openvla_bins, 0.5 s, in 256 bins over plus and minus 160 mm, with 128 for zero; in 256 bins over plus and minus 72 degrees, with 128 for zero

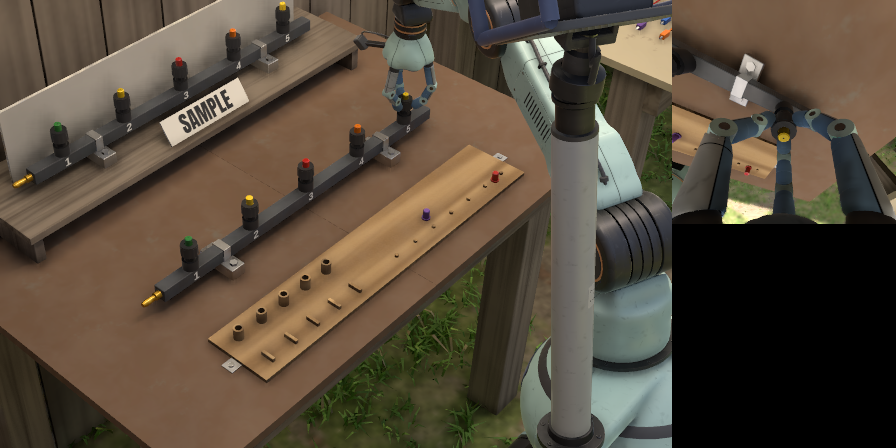R 132 -236 2137, -2 76 65, 68 -47 57, 23, tips 0 -19 146, 17 10 146, -17 10 146. Base. Camera 2109, 2 -76 -65

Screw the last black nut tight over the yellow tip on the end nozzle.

128 128 128 126 208 197 15 128 128 128 128 128 128 128 128 128 128 128 128
